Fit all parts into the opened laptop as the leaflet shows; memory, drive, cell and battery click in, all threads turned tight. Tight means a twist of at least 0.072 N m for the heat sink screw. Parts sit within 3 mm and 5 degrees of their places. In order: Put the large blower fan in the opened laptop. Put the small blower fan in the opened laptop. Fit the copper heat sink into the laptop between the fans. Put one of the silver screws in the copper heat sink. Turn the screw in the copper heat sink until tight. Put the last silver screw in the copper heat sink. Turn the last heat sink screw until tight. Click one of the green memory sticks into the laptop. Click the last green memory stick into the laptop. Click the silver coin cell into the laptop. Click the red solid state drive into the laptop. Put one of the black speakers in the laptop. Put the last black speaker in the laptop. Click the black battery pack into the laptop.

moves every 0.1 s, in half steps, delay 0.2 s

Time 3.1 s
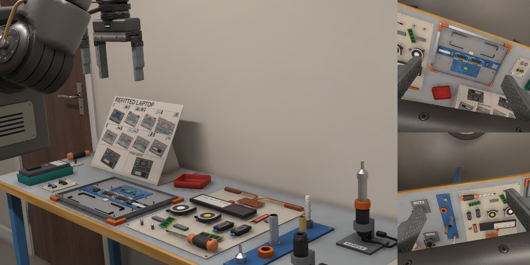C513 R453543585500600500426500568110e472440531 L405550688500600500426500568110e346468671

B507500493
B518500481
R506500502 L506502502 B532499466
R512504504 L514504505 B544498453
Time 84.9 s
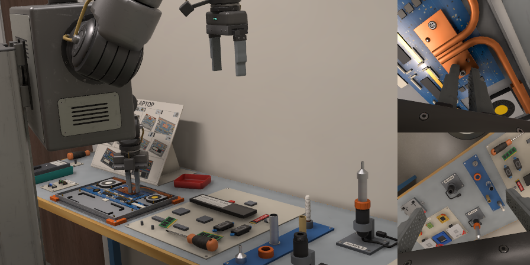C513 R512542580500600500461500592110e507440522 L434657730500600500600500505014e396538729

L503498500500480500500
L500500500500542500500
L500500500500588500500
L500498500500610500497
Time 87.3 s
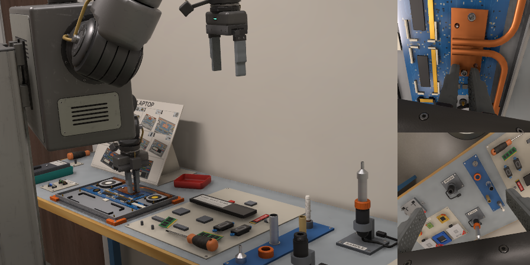C513 R512542580500600500461500592110e507440522 L434656730500600500584500555014e395539729

L500498500500502500493
L500498500500512500500
L500500500500548500500e509496502
L500500500500586500500
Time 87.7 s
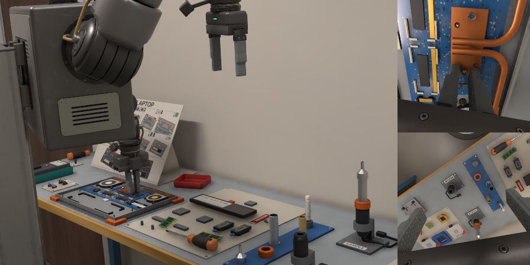C513 R512542580500600500461500592110e507440522 L434656730500600500584500555014e395538729

L500500500500610500500
L500500500500616500500
L500500500500616500500
L500500500500616500500e506492502
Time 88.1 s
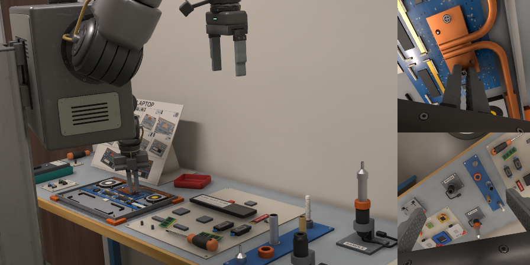C513 R512542580500600500461500592110e507440522 L434656730500600500600500508008e396538729

L500500500500616500500
L502500501500610500506
L502500501501574498500
L502500501501526498500
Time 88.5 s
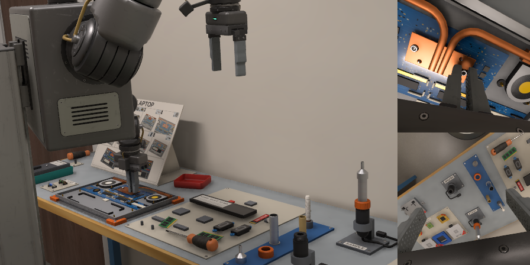C513 R512542580500600500461500592110e507440522 L434656730500600500576500435008e397537730

L498500499500464500500
L498500499500414500500e500500500
L500500500500388500500
L501500498500380500500
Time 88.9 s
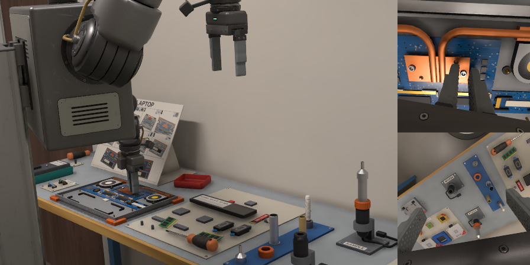C513 R512542580500600500461500592110e507440522 L434656730500600500558500419014e397537730

L500500500500380500500
L498500499500380500500
L500498500500380500500
L500498500500388500493
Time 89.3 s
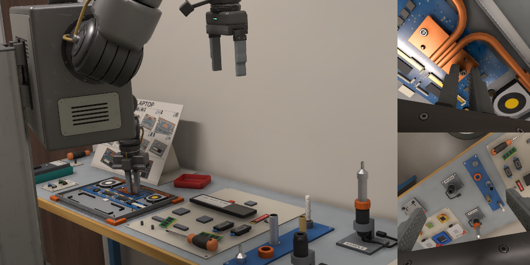C513 R512542580500600500461500592110e507440522 L434657730500600500599500485014e396537729

L500500500500430500500e504498501
L498500499500480500500
L501500498498542499500
L501500498498588499500
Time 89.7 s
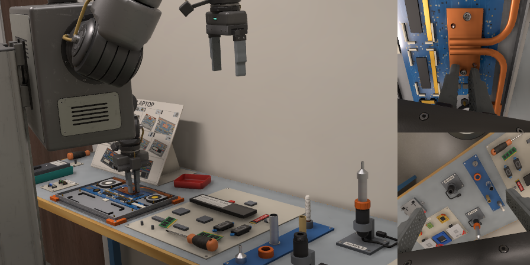C513 R512542580500600500461500592110e507440522 L434656730500600500585500552009e395538729

L501500498500612500497
L501500498500616500500
L501500498500616500500
L501500498500618500500
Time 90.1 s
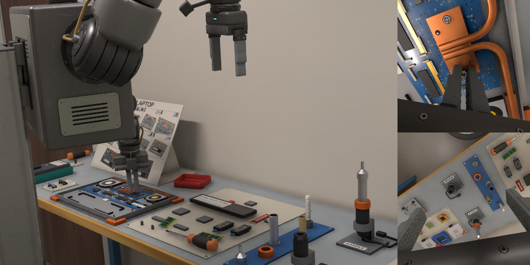C513 R512542580500600500461500592110e507440522 L434656730500600500600500509008e396537729

L500500500500618500500e509494502
L500500500500610500506
L500500500500574500500
L500500500500526500500
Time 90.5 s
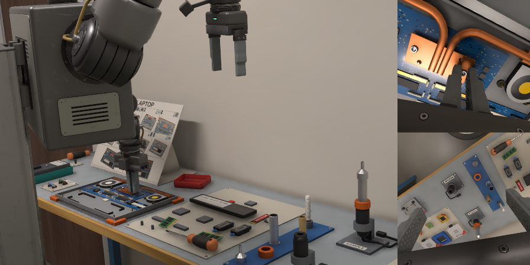C513 R512542580500600500461500592110e507440522 L434657730500600500575500434008e397537730

L500500500500464500500
L500498500500414500500
L498498499500386500500
L498500499500380500500e493500499
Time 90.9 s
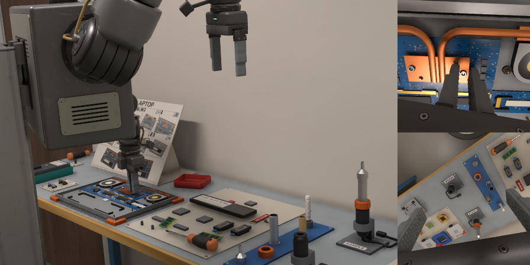C513 R512542580500600500461500592110e507440522 L434657730500600500558500418014e398537730

L500500500500382500500
L502500501500382500500
L500500500500380500500
L498500499500386500500
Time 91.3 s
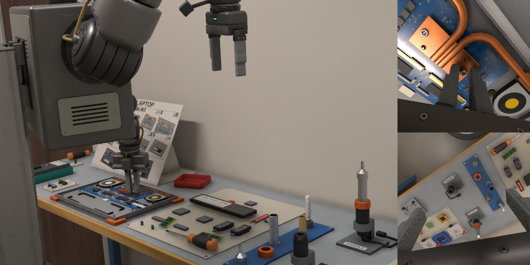C513 R512542580500600500461500592110e507440522 L434656730500600500599500484014e396537729

L498500499500424500500
hold
hold
hold
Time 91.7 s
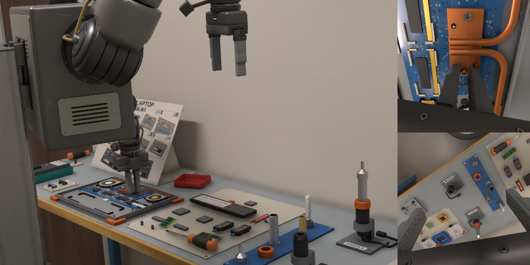C513 R512542580500600500461500592110e507440522 L434657730500600500585500553014e395538729

L501498498500502500494
L501498498500512500500
L500500500500548500500e509494502
L500500500500588500497
L500500500500610500500
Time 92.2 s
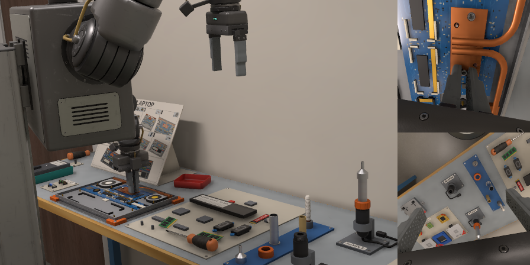C513 R512542580500600500461500592110e507440522 L434656730500600500585500553008e395538729

L500500500500614500500
L500500500500616500500
L500500500501618498500
L502500501501616498500e510492503
